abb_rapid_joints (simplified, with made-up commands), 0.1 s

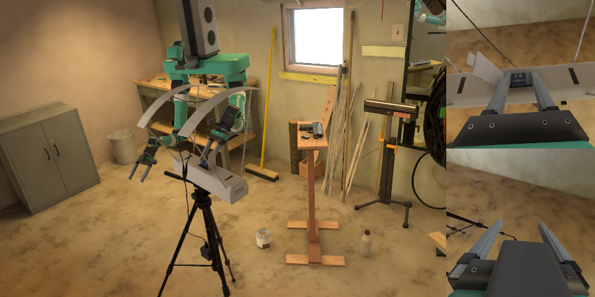R joints 0 13 99 0 -54 0, 534 -200 949, 84 0 -54, 0 -100 0, 80. L joints 26 63 72 -147 97 -28, 593 342 1182, 68 -27 -68, -32 -95 5, 44. Torso joints 639. Base. Camera 1672 1160 1878, -75 -50 -43, -50 86 -13
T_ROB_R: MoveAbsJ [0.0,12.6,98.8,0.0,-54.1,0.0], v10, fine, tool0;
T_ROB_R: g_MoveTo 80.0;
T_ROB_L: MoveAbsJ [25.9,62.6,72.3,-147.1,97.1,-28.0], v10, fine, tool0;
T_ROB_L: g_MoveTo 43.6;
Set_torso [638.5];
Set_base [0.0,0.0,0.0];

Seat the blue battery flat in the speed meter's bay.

T_ROB_L: MoveAbsJ [25.9,62.6,71.4,-147.2,96.4,-28.5], v40, fine, tool0;
T_ROB_L: g_MoveTo 37.6;
Set_base [0.0,-0.1,0.0];
